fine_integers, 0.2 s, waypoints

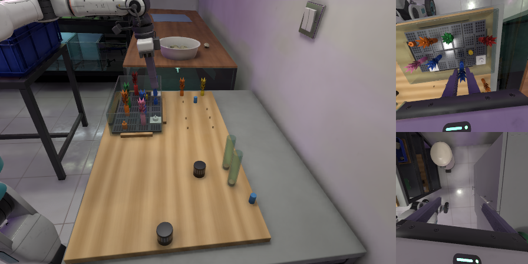R 460 -420 233, 0 0 -100, 0 -100 0, 128. L 342 573 117, 14 3 -99, -22 98 0, 22. Base. Camera 542 -206 486, -3 81 -59, 100 8 6
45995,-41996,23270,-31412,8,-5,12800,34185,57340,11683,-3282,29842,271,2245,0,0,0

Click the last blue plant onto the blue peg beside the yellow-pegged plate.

46013,-41990,23264,-31412,9,-4,12800,34281,57367,10883,-3286,29843,273,39,10,1,-1
